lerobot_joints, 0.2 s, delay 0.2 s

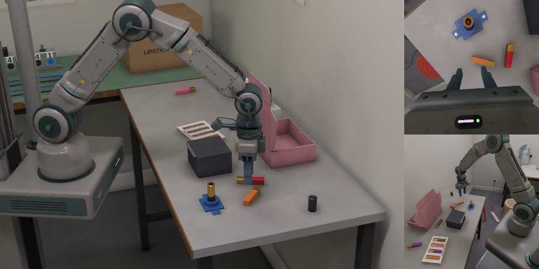R joints 6 35 5 99 -4 47 1, 585 -22 101, -1 0 -100, 0 100 0, 44. Torso joints 498. Base. Camera 690 -1487 941, -14 89 -44, 99 14 -4
{"j1.pos": 6.1, "j2.pos": 35.0, "j3.pos": 5.1, "j4.pos": 98.7, "j5.pos": -4.4, "j6.pos": 46.9, "j7.pos": 1.2, "grip.pos": 40, "t1.pos": 498.2, "forward.pos": 0.0, "left.pos": 0.0, "turn_left.pos": 0.0}

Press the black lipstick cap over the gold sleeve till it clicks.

{"j1.pos": 4.8, "j2.pos": 49.5, "j3.pos": 4.7, "j4.pos": 71.7, "j5.pos": -4.5, "j6.pos": 59.2, "j7.pos": 0.6, "grip.pos": 40, "t1.pos": 498.1, "forward.pos": -0.2, "left.pos": 0.0, "turn_left.pos": 0.0}
